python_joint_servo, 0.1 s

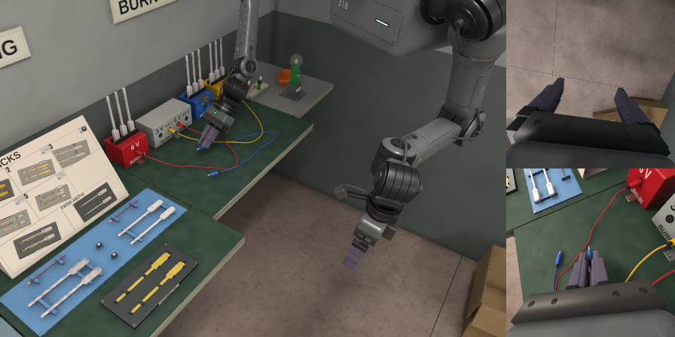R joints 10 68 -81 98 23 -17 -114, 345 -375 870, 65 15 -74, 22 -97 0, 11. L joints -27 -8 10 129 37 -100 68, 260 299 987, 9 -13 -99, -89 -46 -2, 94. Torso joints 629. Base. Camera 778 721 1719, -38 -67 -63, -88 48 2
right.servo_j([0.177, 1.194, -1.420, 1.707, 0.406, -0.299, -1.989])
right.gripper.move(0.011)
left.servo_j([-0.470, -0.142, 0.172, 2.256, 0.646, -1.739, 1.188])
left.gripper.move(0.094)
torso.move(0.629)
base.move(0.000, 0.000, 0.000)

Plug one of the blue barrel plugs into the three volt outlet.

right.servo_j([0.189, 1.181, -1.431, 1.725, 0.453, -0.419, -1.904])
right.gripper.move(0.001)
left.servo_j([-0.471, -0.141, 0.172, 2.257, 0.646, -1.740, 1.189])
